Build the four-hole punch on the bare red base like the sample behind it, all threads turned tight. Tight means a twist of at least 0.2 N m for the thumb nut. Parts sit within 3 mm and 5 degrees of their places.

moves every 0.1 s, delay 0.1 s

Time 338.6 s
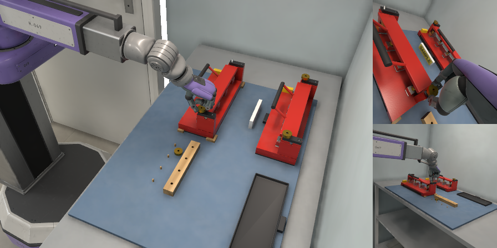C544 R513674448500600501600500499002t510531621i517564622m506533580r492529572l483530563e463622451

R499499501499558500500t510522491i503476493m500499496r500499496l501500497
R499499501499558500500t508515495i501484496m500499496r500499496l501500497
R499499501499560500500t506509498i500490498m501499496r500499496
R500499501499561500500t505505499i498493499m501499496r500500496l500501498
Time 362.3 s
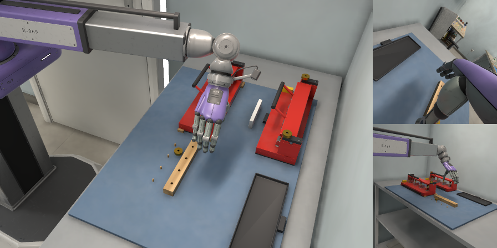C544 R522667414500600500468500405093t515486620i521608617m504609621r488610617l472606596e502617446

R499499500 B514448500
B512457500
B509468499
B505482499
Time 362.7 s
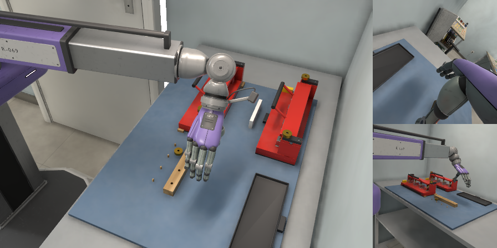C544 R516667389501600501468501405093t515486620i521608617m504609621r488610617l472606596e497617424

hold
hold
hold
hold
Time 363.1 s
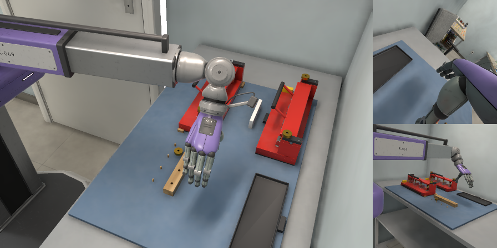C544 R516667387501600500468501405093t515486620i521608617m504609621r488610617l472606596e496616419

hold
hold
hold
R502501497500495500500
R506504493500489500500
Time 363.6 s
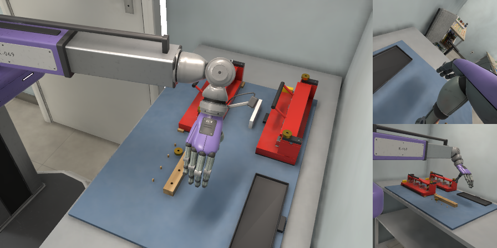C544 R516667387500600500467500405093t515486620i521608617m504609621r488610617l472606596e496617419

R513509487500480500500
R518513483500472499500
R521516480500467499500
R521516480500466499500
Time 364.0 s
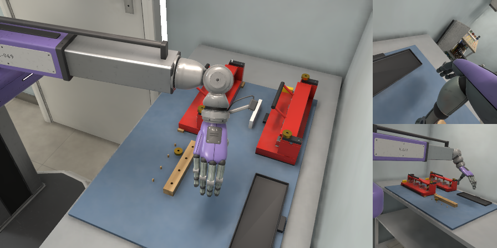C544 R521671382500600501493501400093t515486620i521608617m504609621r488610617l472606596e495620415

R522516479500465499500
R522516480500465499500
R523517479499465499500
R523516479500465498500
